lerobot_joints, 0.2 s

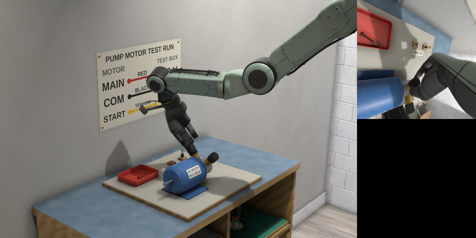R joints -3 41 48 -18 -109 46, 615 -10 120, -68 18 -71, 36 -76 -54, 14, tips 18 33 149, 21 79 149, 8 54 83, -13 49 75. Torso joints 789. Base. Camera -63 1484 751, 42 -86 -30, -90 -44 0
{"j1.pos": -2.7, "j2.pos": 40.9, "j3.pos": 48.1, "j4.pos": -18.4, "j5.pos": -108.9, "j6.pos": 45.6, "grip.pos": 12, "thumb_x.pos": 18.4, "thumb_y.pos": 33.2, "thumb_z.pos": 149.0, "index_x.pos": 20.7, "index_y.pos": 79.1, "index_z.pos": 149.1, "middle_x.pos": 8.5, "middle_y.pos": 53.9, "middle_z.pos": 83.4, "ring_x.pos": -13.4, "ring_y.pos": 49.4, "ring_z.pos": 74.7, "t1.pos": 789.1, "forward.pos": 0.0, "left.pos": 0.0, "turn_left.pos": 0.0}

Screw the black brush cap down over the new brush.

{"j1.pos": -2.7, "j2.pos": 41.0, "j3.pos": 47.9, "j4.pos": -18.4, "j5.pos": -108.9, "j6.pos": 45.6, "grip.pos": 15, "thumb_x.pos": 14.4, "thumb_y.pos": 31.2, "thumb_z.pos": 149.0, "index_x.pos": 25.7, "index_y.pos": 82.1, "index_z.pos": 149.1, "middle_x.pos": 8.5, "middle_y.pos": 53.9, "middle_z.pos": 82.6, "ring_x.pos": -13.4, "ring_y.pos": 49.4, "ring_z.pos": 73.9, "t1.pos": 789.1, "forward.pos": 0.1, "left.pos": 0.0, "turn_left.pos": 0.0}
